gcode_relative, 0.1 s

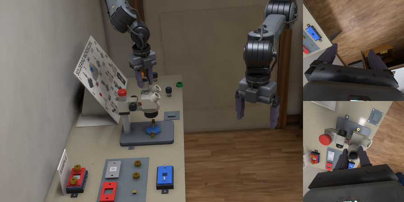R 346 -171 245, 1 -1 -100, -90 43 -1, 32. L 479 360 314, 0 0 -100, 0 100 0, 94. Base. Camera 1498 827 1027, -66 -56 -49, -60 79 -10

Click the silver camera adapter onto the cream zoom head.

T1 G91 G1 X0.0 Y0.2 Z-0.4 A0.0 B0.0 C0.0 S0.0
